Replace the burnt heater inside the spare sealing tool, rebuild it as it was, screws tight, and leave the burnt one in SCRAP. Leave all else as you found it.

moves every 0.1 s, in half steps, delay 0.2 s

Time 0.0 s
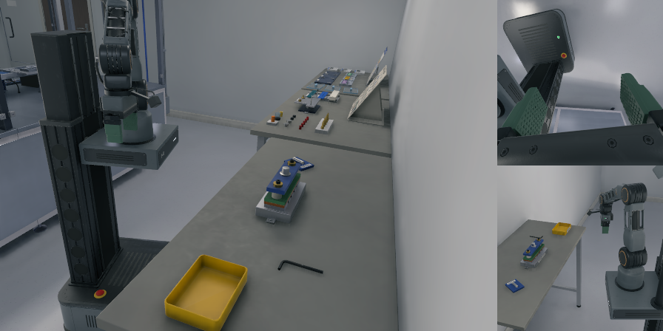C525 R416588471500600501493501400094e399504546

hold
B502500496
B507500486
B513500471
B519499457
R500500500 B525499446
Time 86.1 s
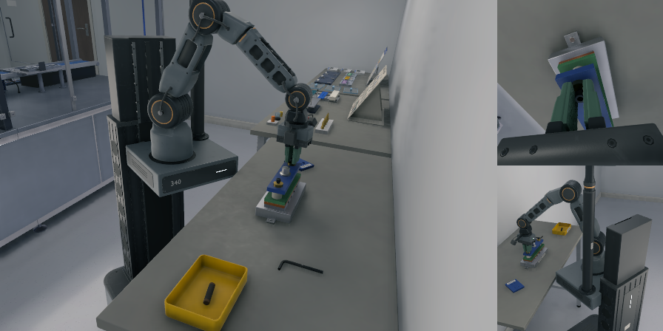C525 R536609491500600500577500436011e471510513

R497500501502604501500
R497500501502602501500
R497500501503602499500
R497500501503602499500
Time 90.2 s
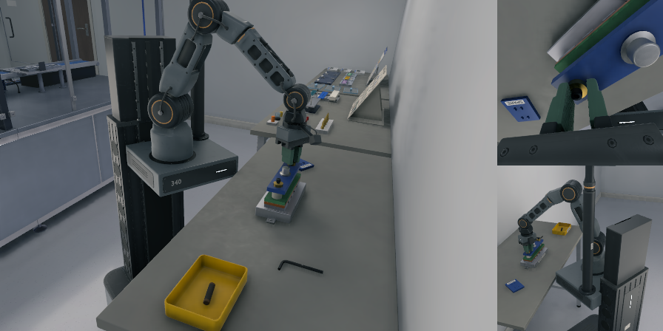C525 R536610489501600500423501436020e472511512

R509500524
R491500529
R485500533
R484500530
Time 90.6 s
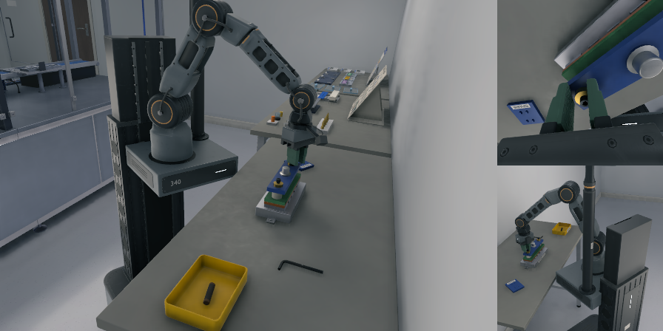C525 R538609490500600500423500436020e472511513

R481500513
R479500493
R491500476
R508500473
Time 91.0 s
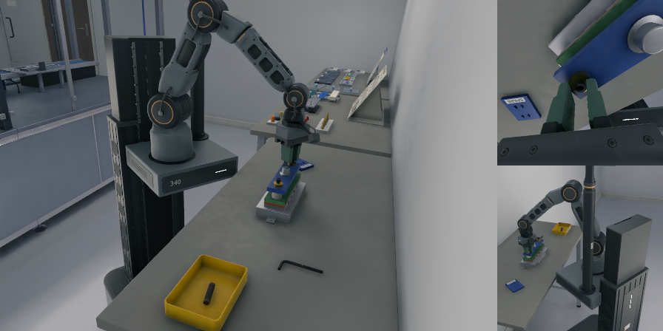C525 R534609494500600499423500436018e469509514

R514500469
R516500470
R519500487
R521500507
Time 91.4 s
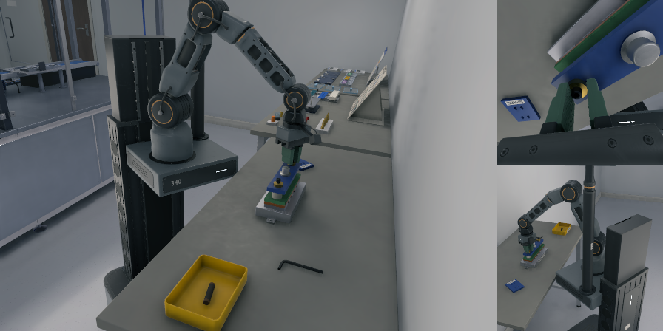C525 R536609490501600501423501436020e471510512

R510500522
R492500527
R484500534
R482500534
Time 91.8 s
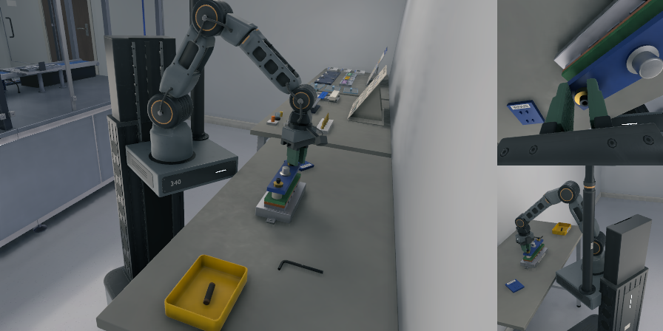C525 R538609490500600500423500436020e472511513

R484500519
R489498504
R501498489
R512500479
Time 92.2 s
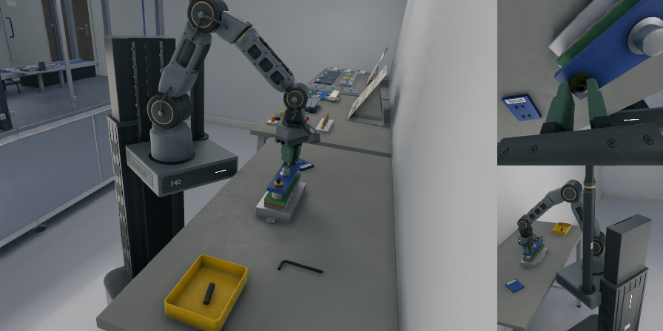C525 R535610494500600500423500436019e469509514

R510502483
hold
hold
hold
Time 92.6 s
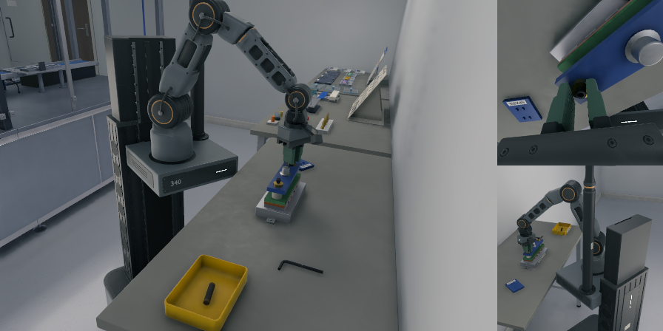C525 R536609491500600500423500436018e471510513

R501500498500500500481
hold
R500500500
hold
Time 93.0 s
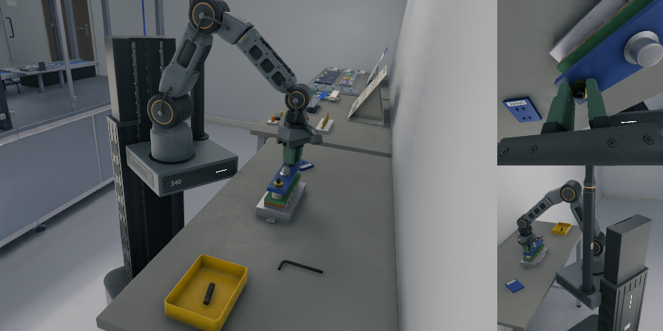C525 R536609491500600500423500436018e471510513

hold
hold
R500500500500506500500
R500500500500544500500
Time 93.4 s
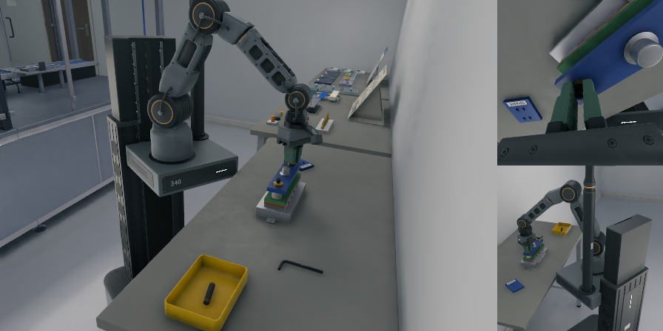C525 R536609491500600500423500436011e471510513

R500500500502584501500
R500500500502600501500
R500500500500602500500
R500500500501602498500
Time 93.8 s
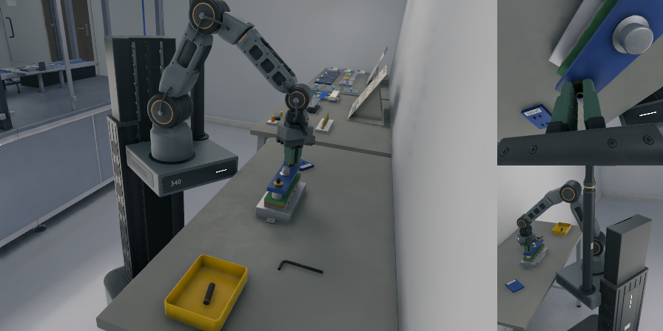C525 R536609491500600500403500474011e471510513

R500500500501602498500
R500500500500602500500
R500500500500602500500
R498500499501602498500
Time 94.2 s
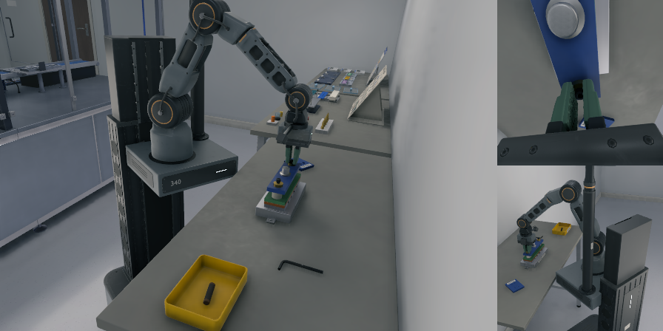C525 R536609491500600500413500550011e471510513

R498500499501604498500
R499500502502602501500
R499500502502596501510
R500500500500560500507
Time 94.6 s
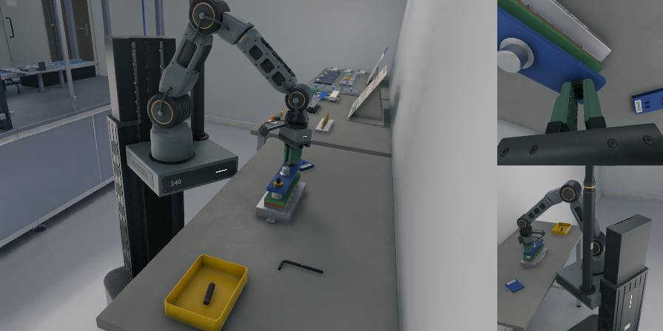C525 R536609491500600500473500596012e471510513

R499500502500520500500
R500500500500504500500
hold
hold
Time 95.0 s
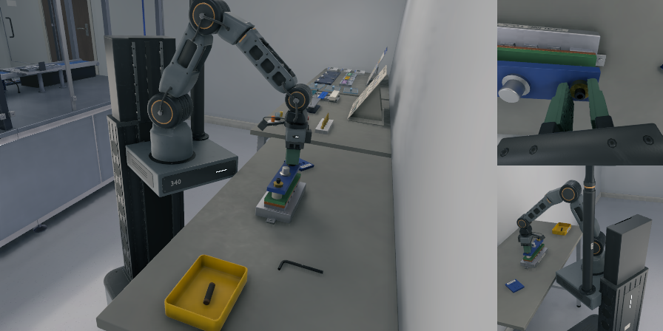C525 R536610491500600500509500600020e471510513

hold
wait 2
R500478500500498500500
R499460497500492500500
R493460486500464500500
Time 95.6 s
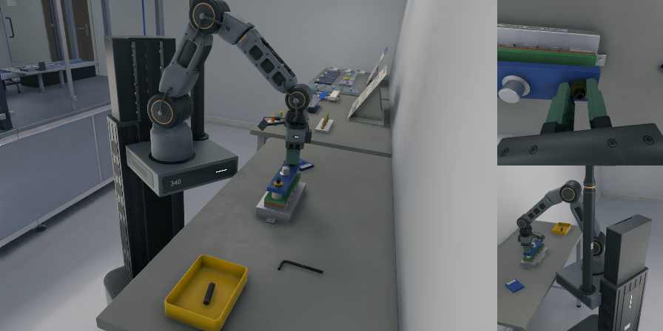C525 R536608491500600500509500600019e470510513

R488468473500430500500
R488480468500408500500
R488488468497394501500
R492496470497390501500
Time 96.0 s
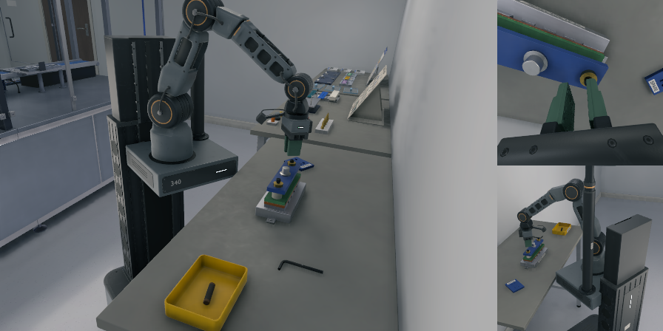C525 R534600486500600501462500593019e466508513

R493498472499390502500
R491500476499388502500
R491500476500386500500
R490500478500388500500
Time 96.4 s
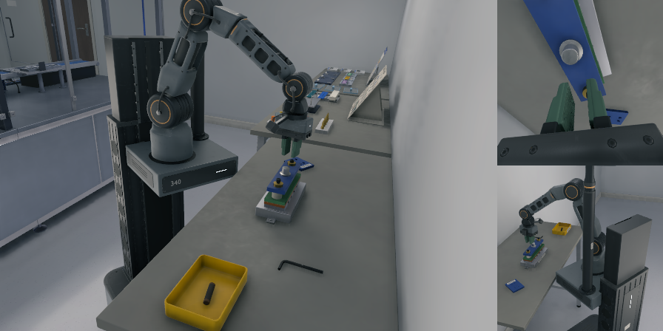C525 R532600480500600500405500532019e466508511

R490502478499390502500
R492502479497390501500
R494500480500388500500
R492500479499388502500
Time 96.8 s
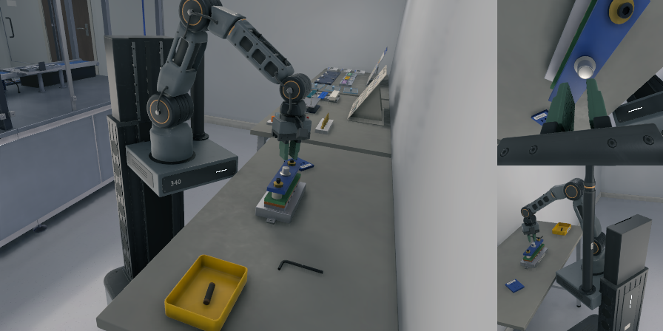C525 R530600475500600500414500449019e465508510

R493502477497386501500
R493502477500388500500
R493502477500388500500
R493502477498388499500
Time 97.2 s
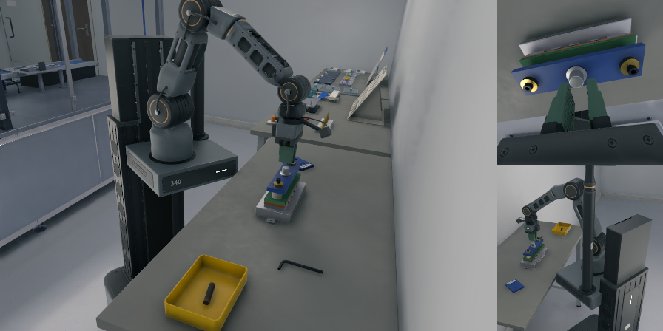C525 R529600470500600500484500401019e465509508

R491502476497390501500
R489502475499390502500
R488502473499388502500
R489500466499388502500
